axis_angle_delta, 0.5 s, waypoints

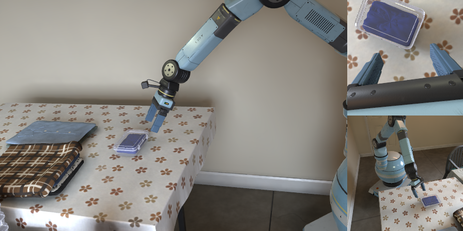R 543 745 853, 14 50 -85, 97 -23 2, 94. Camera -700 1241 1460, 83 -39 -40, -47 -88 -10

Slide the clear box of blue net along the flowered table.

position: -0.6 -2.5 6.8; rotation: -0.93 0.34 0.14 0.2
